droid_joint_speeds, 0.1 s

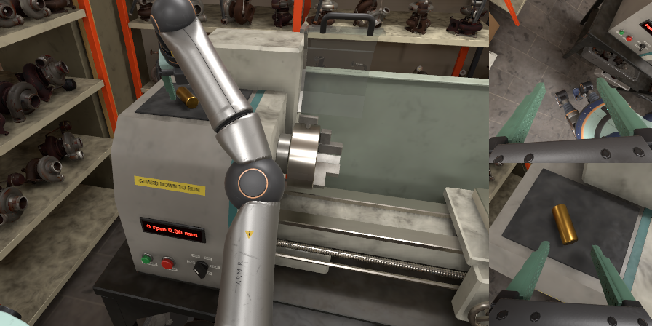R joints 151 28 -122 40 -77 99 26, 519 -399 1374, 53 -26 -81, -43 -90 1, 64. L joints 157 48 -109 78 -42 105 31, 373 243 1316, 26 -35 -90, -20 -93 31, 80. Torso joints 309. Camera -141 -146 1678, 70 -41 -58, -51 -86 -1

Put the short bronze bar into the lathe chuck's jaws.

[-0.13, 0.16, -0.02, 0.25, -0.05, -0.21, 0.13, 0.31, 0.01, 0.00, 0.00, 0.01, 0.00, 0.00, 0.00, 0.00, 0.000]
